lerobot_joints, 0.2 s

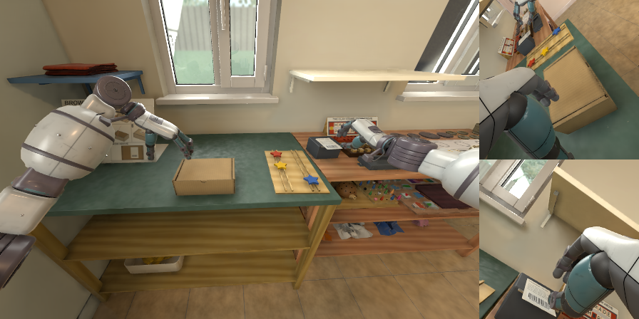R joints 103 77 -72 102 1 -22 84, 891 -484 136, 73 3 -68, 68 4 73, 25, tips 21 35 153, 30 80 155, 6 81 154. L joints 96 37 -30 89 83 -97 -50, 819 230 121, 15 5 -99, -10 99 3, 116, tips 22 10 153, 30 -126 154, 6 -126 154. Torso joints 274. Base. Head -3 33. Camera 269 -5 444, 84 -5 -54, -5 -100 0
{"right_j1.pos": 102.8, "right_j2.pos": 76.6, "right_j3.pos": -71.7, "right_j4.pos": 102.2, "right_j5.pos": 1.1, "right_j6.pos": -22.4, "right_j7.pos": 83.9, "right_grip.pos": 21, "right_thumb_x.pos": 21.3, "right_thumb_y.pos": 35.0, "right_thumb_z.pos": 153.0, "right_index_x.pos": 29.7, "right_index_y.pos": 80.3, "right_index_z.pos": 154.7, "right_middle_x.pos": 6.0, "right_middle_y.pos": 81.1, "right_middle_z.pos": 154.1, "left_j1.pos": 95.8, "left_j2.pos": 37.1, "left_j3.pos": -30.4, "left_j4.pos": 88.6, "left_j5.pos": 83.3, "left_j6.pos": -96.7, "left_j7.pos": -50.1, "left_grip.pos": 97, "left_thumb_x.pos": 21.7, "left_thumb_y.pos": 10.1, "left_thumb_z.pos": 152.8, "left_index_x.pos": 29.7, "left_index_y.pos": -125.7, "left_index_z.pos": 154.4, "left_middle_x.pos": 6.1, "left_middle_y.pos": -126.4, "left_middle_z.pos": 154.4, "t1.pos": 274.3, "forward.pos": 0.0, "left.pos": 0.0, "turn_left.pos": 0.0, "pan.pos": -3.1, "tilt.pos": 32.5}

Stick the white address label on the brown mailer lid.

{"right_j1.pos": 96.2, "right_j2.pos": 75.6, "right_j3.pos": -68.4, "right_j4.pos": 101.2, "right_j5.pos": -18.6, "right_j6.pos": -22.4, "right_j7.pos": 101.0, "right_grip.pos": 21, "right_thumb_x.pos": 21.2, "right_thumb_y.pos": 34.9, "right_thumb_z.pos": 153.0, "right_index_x.pos": 29.7, "right_index_y.pos": 80.4, "right_index_z.pos": 154.7, "right_middle_x.pos": 6.0, "right_middle_y.pos": 81.1, "right_middle_z.pos": 154.0, "left_j1.pos": 95.8, "left_j2.pos": 37.1, "left_j3.pos": -30.5, "left_j4.pos": 88.5, "left_j5.pos": 83.2, "left_j6.pos": -96.7, "left_j7.pos": -50.1, "left_grip.pos": 97, "left_thumb_x.pos": 21.2, "left_thumb_y.pos": 9.7, "left_thumb_z.pos": 152.4, "left_index_x.pos": 29.6, "left_index_y.pos": -125.6, "left_index_z.pos": 154.4, "left_middle_x.pos": 6.1, "left_middle_y.pos": -126.7, "left_middle_z.pos": 154.4, "t1.pos": 274.5, "forward.pos": 0.0, "left.pos": 0.0, "turn_left.pos": 0.0, "pan.pos": -3.0, "tilt.pos": 32.7}
